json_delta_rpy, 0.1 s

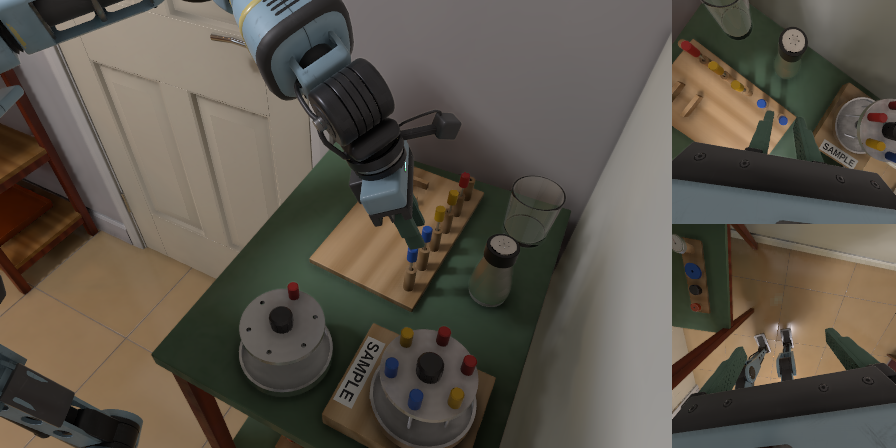R 359 -166 765, 0 0 -100, 0 -100 0, 110. L 617 239 985, 42 0 -91, -2 -100 -1, 29. Base. Camera 564 -220 1474, -8 68 -73, 99 10 -1

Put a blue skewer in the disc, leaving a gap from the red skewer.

{"left": {"position": {"x": 0.1, "y": -0.1, "z": -1.5}}}
